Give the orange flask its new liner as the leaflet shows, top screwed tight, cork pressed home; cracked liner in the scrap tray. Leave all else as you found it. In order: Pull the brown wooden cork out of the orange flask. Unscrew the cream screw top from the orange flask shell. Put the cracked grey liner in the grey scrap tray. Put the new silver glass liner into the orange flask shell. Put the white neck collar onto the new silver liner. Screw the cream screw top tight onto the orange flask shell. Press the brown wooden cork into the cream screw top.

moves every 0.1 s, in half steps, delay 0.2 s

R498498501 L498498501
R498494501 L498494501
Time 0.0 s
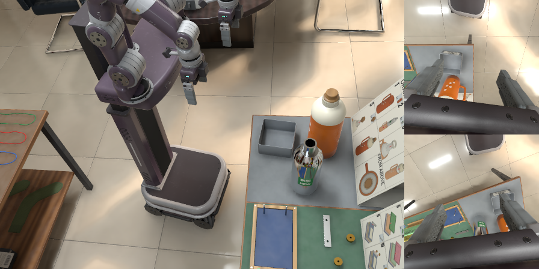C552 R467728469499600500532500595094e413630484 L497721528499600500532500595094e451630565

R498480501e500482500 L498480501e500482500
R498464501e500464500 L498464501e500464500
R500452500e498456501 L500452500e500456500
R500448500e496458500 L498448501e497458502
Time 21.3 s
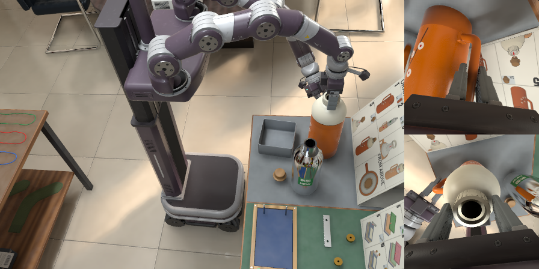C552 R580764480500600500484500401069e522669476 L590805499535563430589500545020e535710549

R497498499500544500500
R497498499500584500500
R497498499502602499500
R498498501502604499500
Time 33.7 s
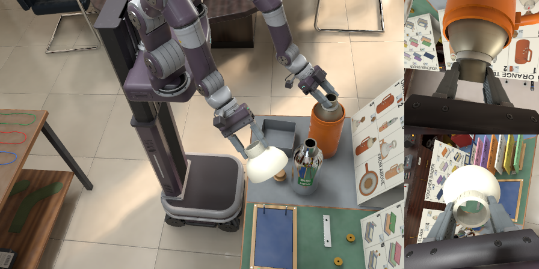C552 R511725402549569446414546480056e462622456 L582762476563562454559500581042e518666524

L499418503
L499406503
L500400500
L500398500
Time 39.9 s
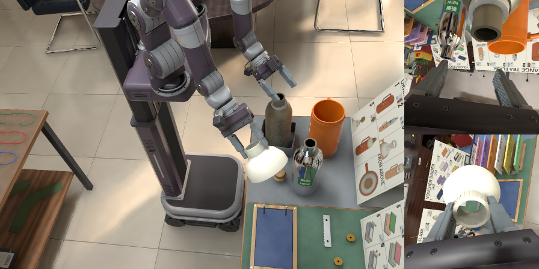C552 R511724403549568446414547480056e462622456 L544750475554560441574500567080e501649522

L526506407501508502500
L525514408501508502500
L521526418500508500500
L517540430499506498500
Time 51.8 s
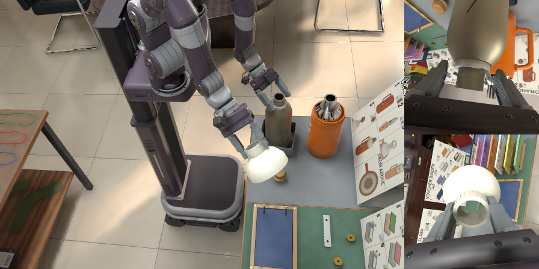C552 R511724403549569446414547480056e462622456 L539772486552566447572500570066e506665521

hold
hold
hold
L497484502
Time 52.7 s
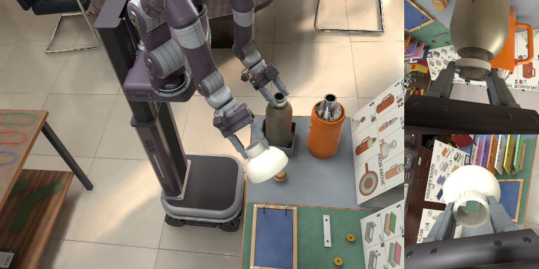C552 R511724403549569446414547480056e462622456 L539765486552566447572500570055e503657523

L529450493502496503500
L559450489506492506500
L585460484507490507500
L599476480507488507500
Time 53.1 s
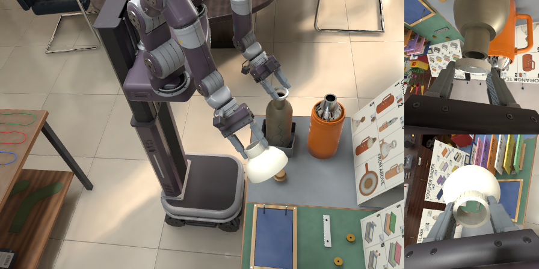C552 R511724403549568446414547480056e462622456 L545754485552569449570500572055e502648527

L604488477507488507500
L604496477507488507500
L599506480506490506500
L591514483505492504500
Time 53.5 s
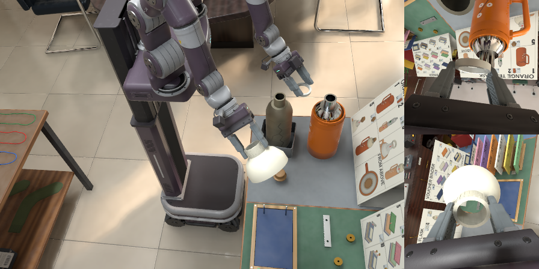C552 R511724403549569446414547480056e462622456 L567751479551575458564500577055e509650528

L568516488502494503500
L542514492501496502500
L521508499
hold
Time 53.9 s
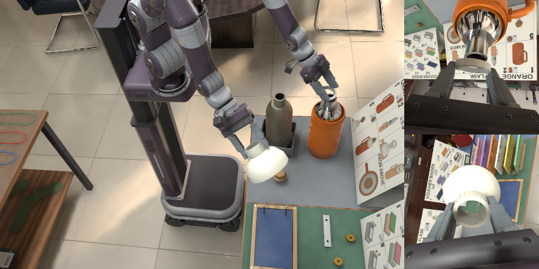C552 R511725403549569446414546480056e462622456 L582754476550577462560500580055e516658526

hold
hold
hold
hold
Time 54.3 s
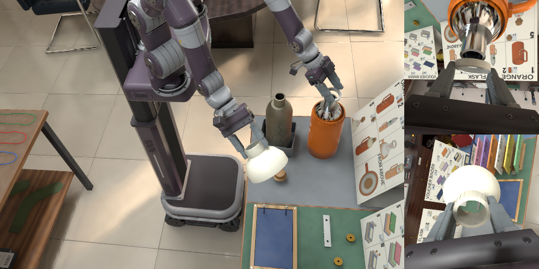C552 R511724403549569446414547480056e462622456 L583755476551577462560500580055e516659526

hold
L498498501
hold
L497498502
hold
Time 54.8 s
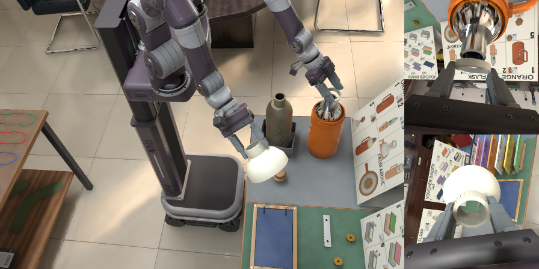C552 R511724403549569446414547480056e462622456 L583755476551577462560500580055e517659526

hold
L497500502
L496504500499500498500
L494508502501500497500
L495508503
L497508502
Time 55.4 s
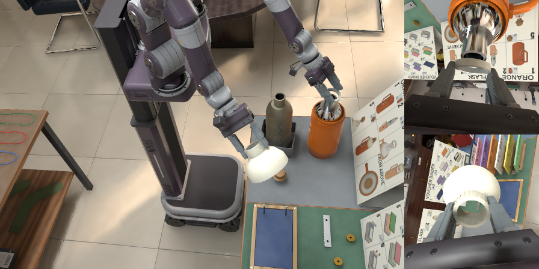C552 R511724403549569446414546480056e462622456 L583756475551577462560500580055e516660525

L495504503
L493500507
L494500506498500497500
L495502503497500495500
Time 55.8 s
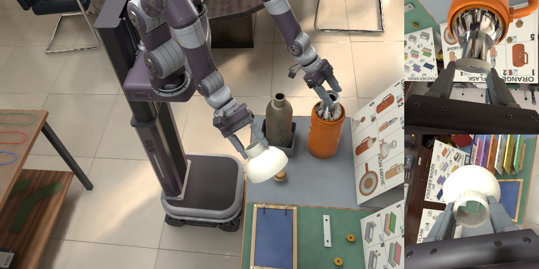C552 R511724403549569446414546480056e462622456 L582757476552577462560499580055e516661525

L497504502493500493500
L498506504490500488500
L498506504490500488500
L497506502490500488500
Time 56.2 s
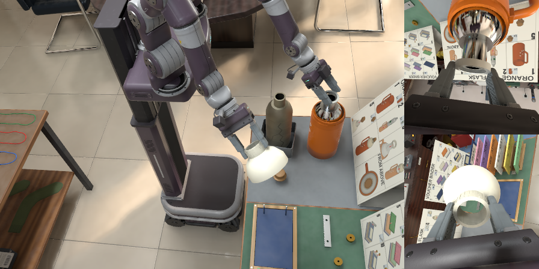C552 R511724403549569446414547480056e462622456 L582758476555573459560499580055e516662525

L497506502494500490500
L497508502
L499508503499500498500
L499510503
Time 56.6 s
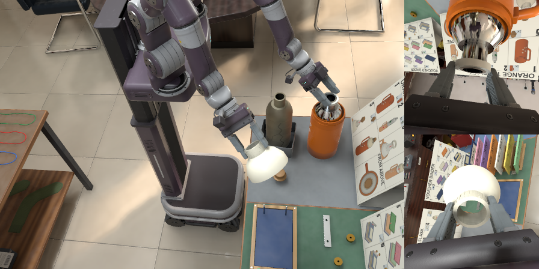C552 R511724403549569446414546480056e462622456 L582760476561566456560499580055e517665525

L499508503
L497508502
L497510502
L497510502
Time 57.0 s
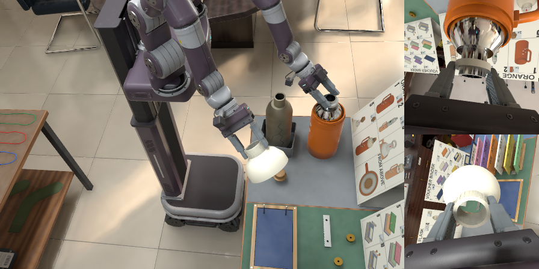C552 R511724403549569446414546480056e462622456 L582763476561566456560499580055e517667524

L498508504
L498508504
L499510503
L498510501
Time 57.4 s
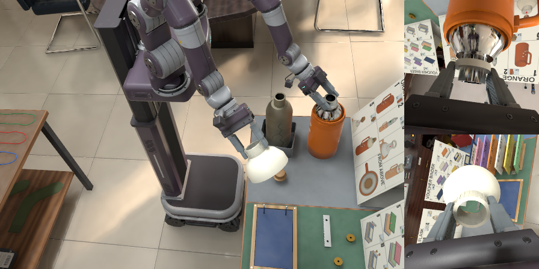C552 R511724403549569446414547480056e462622456 L582765476561566456560499580055e518669524

L497506502
hold
L498500504
hold
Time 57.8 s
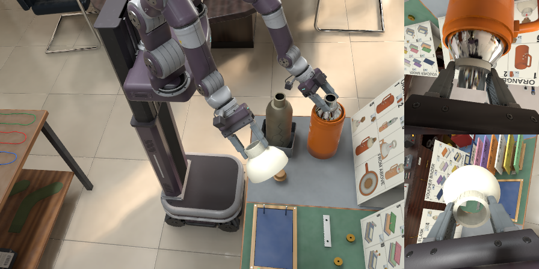C552 R511724403549569446414546480056e462622456 L582767476561565455560499580055e518670524

hold
R512500519502494503500 L498500504500500500525
R529504534504486507500 L496498505
R547508555506474510500 L488490510
R562510572507466515500 L479480518501502502495
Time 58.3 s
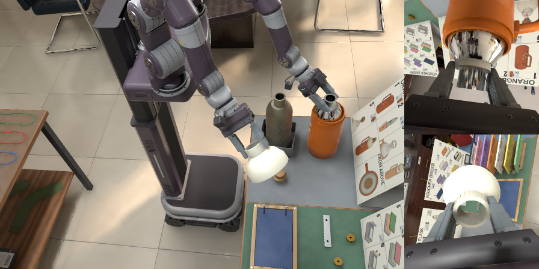C552 R514725406550571450413544477056e463622457 L581767476561565455560499580080e518671524

R570510584507460519500 L465484539503508505500
R573512589508458521500 L456496561506516510490
R573512589507458519500 L461520577508524512500
R573512589507458519500 L472540582506526513494
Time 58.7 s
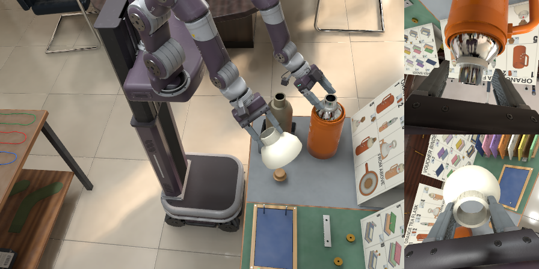C552 R526728419551579465416535459056e469622459 L576765482557568454563499578068e517664528

R569512582506462517500 L484550576502524511500
R563510576504468517500 L495550567499520506500
R561510577502468518500 L504554562497518502493
R565512584502466518500 L514560560492520498500
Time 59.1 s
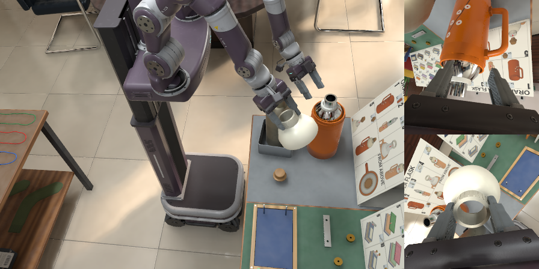C552 R541731436546587482426526438056e478624461 L571773498544573448576502565062e525668540

R569514589503466519500 L526564552488522493493
R571514590503466519500 L538562537488522489500
R572512587501466521500 L540550522490518488500
R569512582501468521500 L531534511491512489500
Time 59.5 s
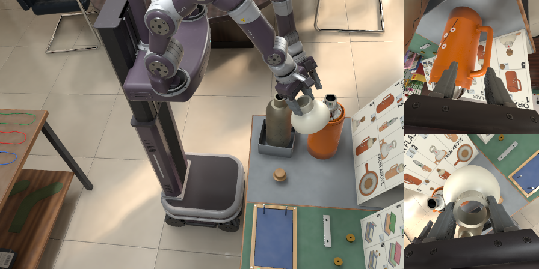C552 R555734453535593493440517422056e490629466 L576787509536569437585503553048e534685552

R564512578500470519500 L518518505495508492500
R562510575501472516500 L506504501
R551508562500478514500 L501496497499500498497
R537506543499484510500 L499496498500498500497
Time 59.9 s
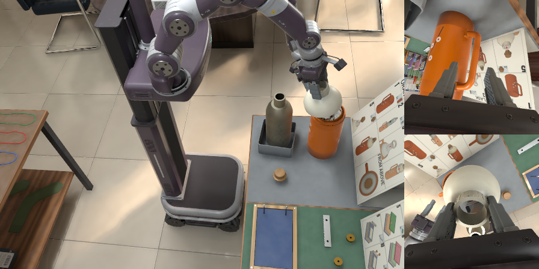C552 R571737473519598499460507409056e504639472 L582794512535563430590500544048e536694556

R521502525500490504500
R506500510501496502500 L497498499
hold
hold
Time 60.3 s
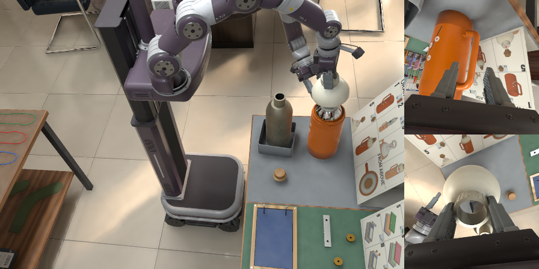C552 R577739479514599500467505406056e509645475 L583794512535563431589500545045e536694556

hold
hold
hold
hold
hold
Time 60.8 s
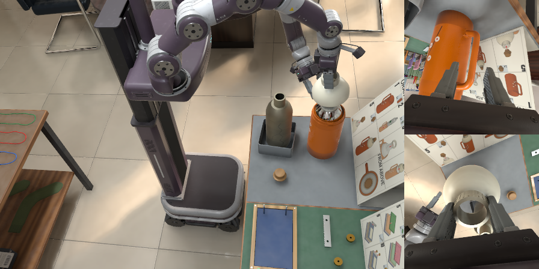C552 R577739479514599501467505406056e509645475 L582794511535563431589500545045e536694556

R498498497 L498496497
hold
hold
hold
R498510501499498503500 L505510490
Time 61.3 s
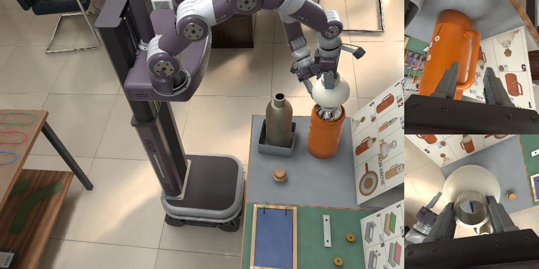C552 R577739479514599501467505406056e509645475 L583794511535563431589500545045e536694556

R501522502499496506500 L516522476499498498497
R506532501498494508500 L521532465
R507538500499494510500 L523534462499496498495
R506540501500494512500 L520532464
R504538502499492510500 L516526469
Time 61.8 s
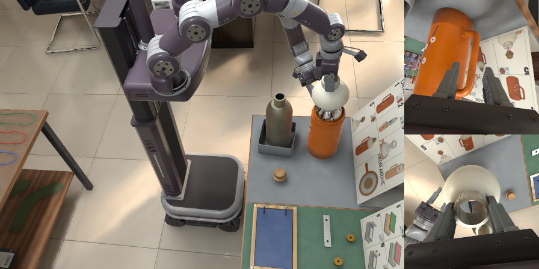C552 R578744479509600500470503405056e514652475 L586799505536562430589500546038e535703552

R503532501500494507500 L509518477
R501524502499496506500 L506510487
R498512501499498503500 L501504494
hold
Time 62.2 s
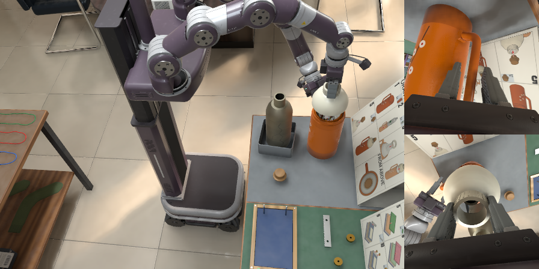C552 R580753479501600500474500403056e519661476 L590805499537562430588500547038e534710549

R497498499
L497498499500500500470
hold
hold
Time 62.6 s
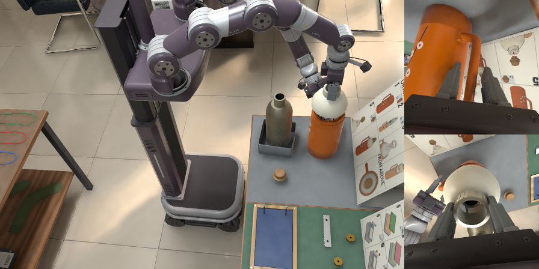C552 R580754479500600500475500403056e519661476 L590805499537562431588500547038e534711549

hold
hold
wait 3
R498500501501500497500
R497504502502500492500
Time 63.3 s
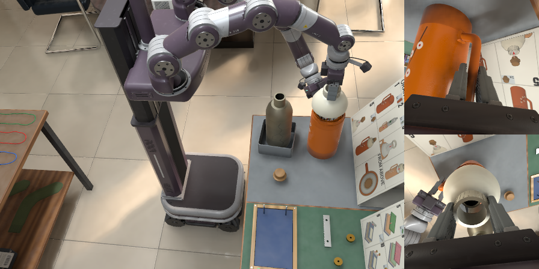C552 R580754479500600500475500403056e519661476 L590805499537562431588500547020e534711549

R497506502500500486500
R494506502499500484500
R494506502500500486500
R494504499501500487500
